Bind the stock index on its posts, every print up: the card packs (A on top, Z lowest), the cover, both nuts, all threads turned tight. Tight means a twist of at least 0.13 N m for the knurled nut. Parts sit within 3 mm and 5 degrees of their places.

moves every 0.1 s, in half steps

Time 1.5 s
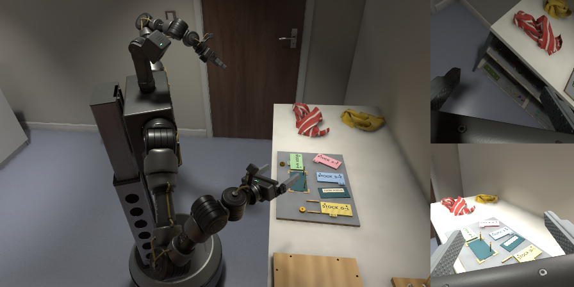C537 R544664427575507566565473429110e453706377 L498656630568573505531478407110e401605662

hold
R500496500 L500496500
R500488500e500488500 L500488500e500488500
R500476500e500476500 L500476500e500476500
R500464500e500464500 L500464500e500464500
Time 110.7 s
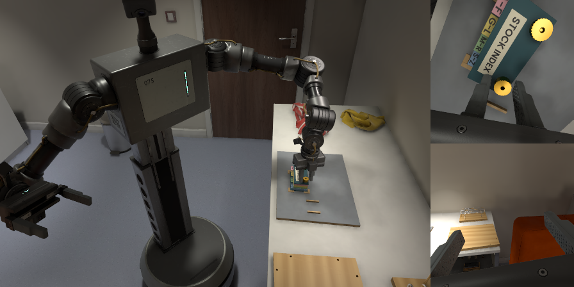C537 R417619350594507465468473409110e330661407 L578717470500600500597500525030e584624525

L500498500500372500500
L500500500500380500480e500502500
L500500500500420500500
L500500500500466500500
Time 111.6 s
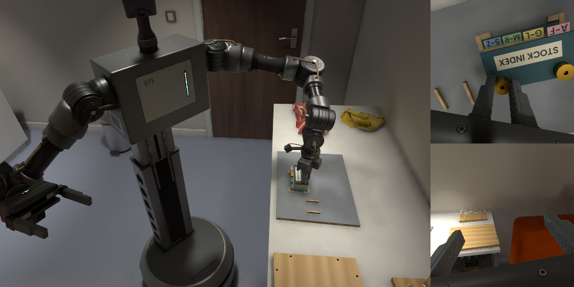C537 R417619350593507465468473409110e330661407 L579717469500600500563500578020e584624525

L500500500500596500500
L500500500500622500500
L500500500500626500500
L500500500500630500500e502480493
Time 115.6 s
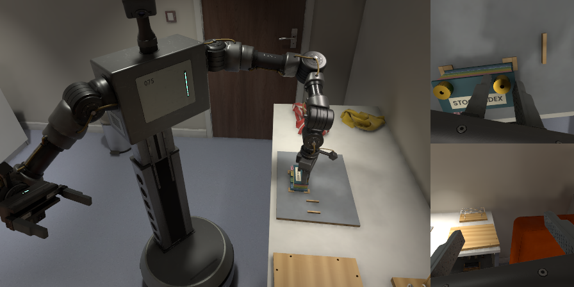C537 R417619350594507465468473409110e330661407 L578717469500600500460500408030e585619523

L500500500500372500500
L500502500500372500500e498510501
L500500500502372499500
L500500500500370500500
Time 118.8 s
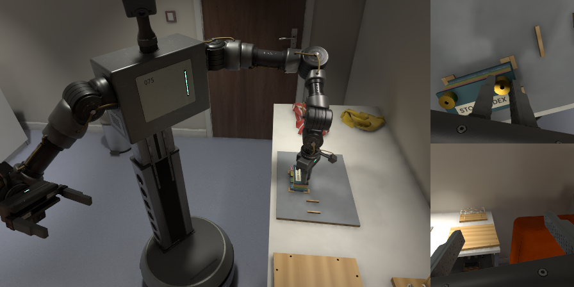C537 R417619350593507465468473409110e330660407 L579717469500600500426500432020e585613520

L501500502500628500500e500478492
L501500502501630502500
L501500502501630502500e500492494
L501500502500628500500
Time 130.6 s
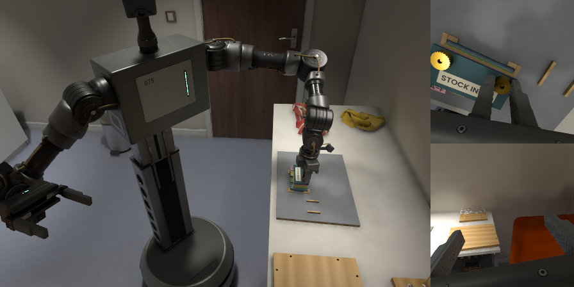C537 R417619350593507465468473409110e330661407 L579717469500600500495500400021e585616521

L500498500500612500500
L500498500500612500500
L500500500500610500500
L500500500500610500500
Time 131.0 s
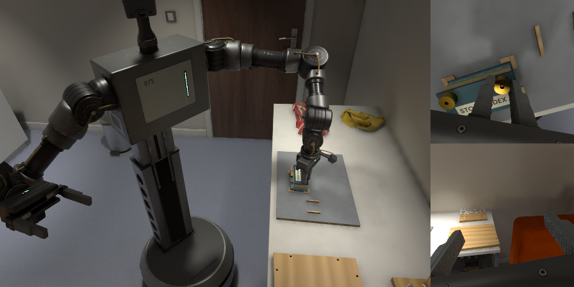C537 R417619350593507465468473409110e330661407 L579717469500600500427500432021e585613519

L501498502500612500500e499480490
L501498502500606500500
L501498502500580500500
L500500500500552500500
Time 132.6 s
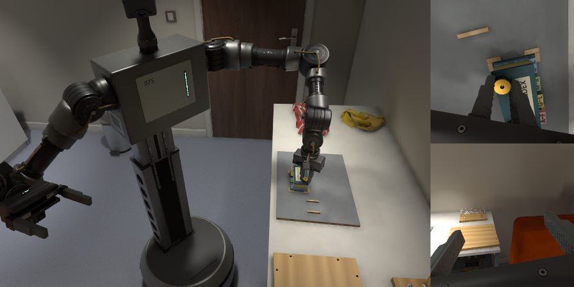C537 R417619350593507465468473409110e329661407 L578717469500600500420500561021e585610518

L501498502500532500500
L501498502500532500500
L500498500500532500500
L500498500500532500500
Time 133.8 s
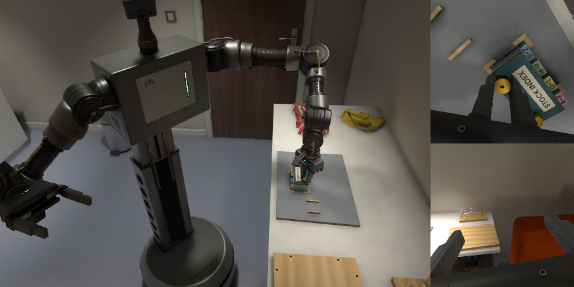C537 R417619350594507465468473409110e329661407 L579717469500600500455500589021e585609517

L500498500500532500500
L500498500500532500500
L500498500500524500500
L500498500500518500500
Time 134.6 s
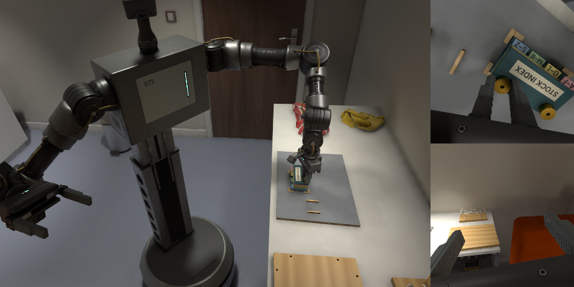C537 R417619350593507465468473409110e329661407 L579717469500600500481500598020e585608516

hold
hold
hold
hold
L500500500500500500510
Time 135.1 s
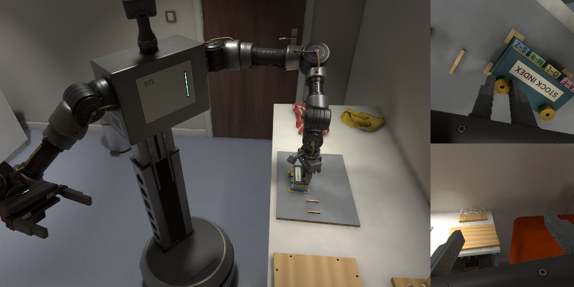C537 R417619350593507465468473409110e329661407 L579717469500600500479500598020e585608516

hold
hold
hold
L500498500
L501488502
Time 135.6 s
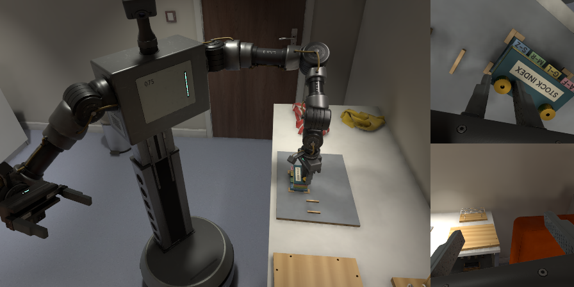C537 R417619350593507465468473409110e329661407 L579717469500600500479500598030e585608516

L499472502500498500500
L493448504496490499500
L487432507491480498500
L479432514484464496500
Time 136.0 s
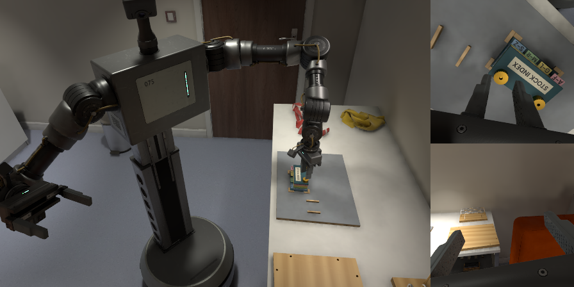C537 R417619350594507465468473409110e329661407 L577708470501600497472503596030e586603522

L472444518480450493500
L467454523477442490500
L467460523476440488500
L469462523477440485500e499484521
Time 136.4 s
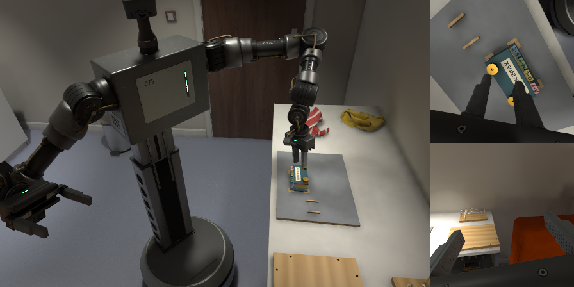C537 R417619351594507465468473409110e329661407 L571697474511598484440520578030e586600534

L473466522481444484500e498476492
L478472518486454487500e498478476
L487482512491468490500e499490471
L495490505e499492480
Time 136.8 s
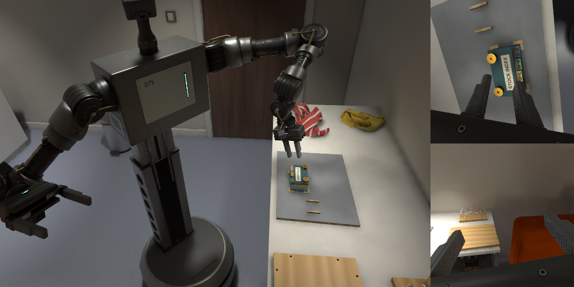C537 R417619350593507465468473409110e329661406 L567691478526594479422533552030e586596531

L499498504499494498500
L501500502
hold
hold
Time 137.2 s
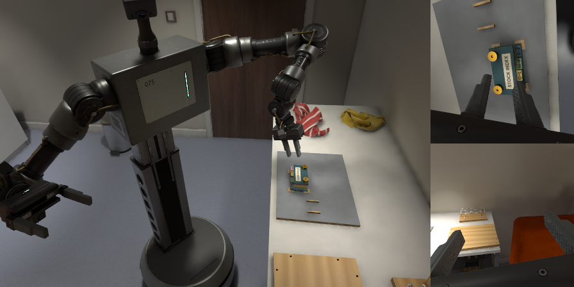C537 R417619350593507465468473409110e329661406 L567691478527594479421534550030e586596530

hold
hold
hold
hold
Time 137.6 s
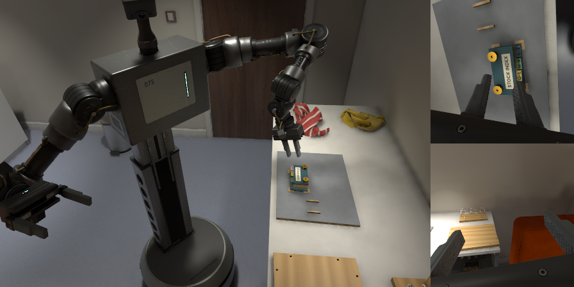C537 R417619350594507465468473409110e329661406 L567691478527594479421534550030e586596530

hold
hold
hold
hold
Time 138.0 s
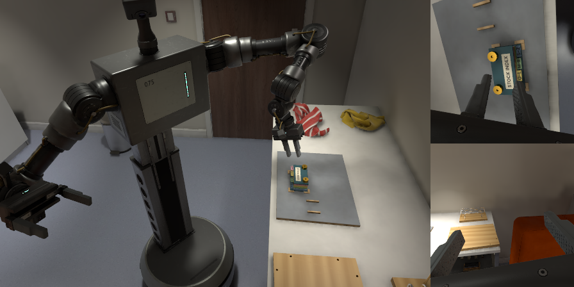C537 R417619350594507465468473409110e329661406 L567691478527594479421534550030e586596530

done
